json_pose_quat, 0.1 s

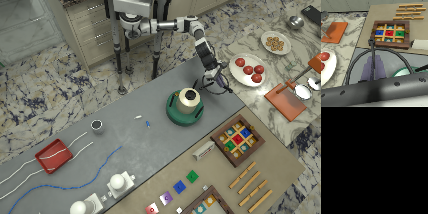R 544 557 252, 31 68 -66, 91 -41 0, 6. Base. Camera 1159 233 1104, -44 2 -90, -15 98 10
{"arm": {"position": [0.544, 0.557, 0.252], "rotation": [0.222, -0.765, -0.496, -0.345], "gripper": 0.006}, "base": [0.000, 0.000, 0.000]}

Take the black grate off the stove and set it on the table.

{"arm": {"position": [0.514, 0.596, 0.229], "rotation": [0.243, -0.735, -0.540, -0.331], "gripper": 0.000}}
